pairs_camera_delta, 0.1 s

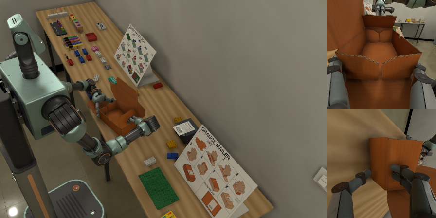R -180 101 1787, -51 10 86, -48 -86 -19, 44, tips 0 -32 145, 12 28 145, -12 31 147. L -354 8 1933, 62 71 -33, -75 43 -49, 126, tips 0 78 145, 12 -89 139, -12 -86 141. Base. Camera 2158, 6 -72 -69

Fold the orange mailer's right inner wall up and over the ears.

R: position x=-17 y=-12 z=+11 rotation rx=-4.7 ry=+3.1 rz=-2.9 grip=+2 thumb thumb_x=+0 thumb_y=+0 thumb_z=+0 index index_x=+0 index_y=+4 index_z=+1 middle middle_x=+0 middle_y=+1 middle_z=+0 | L: position x=+0 y=+2 z=+1 rotation rx=+0.5 ry=+0.3 rz=-0.4 thumb thumb_x=+0 thumb_y=-21 thumb_z=+8 index index_x=+0 index_y=+19 index_z=+10 middle middle_x=+0 middle_y=+16 middle_z=+8 | base forward=+0 left=+0 turn_left=+0.0
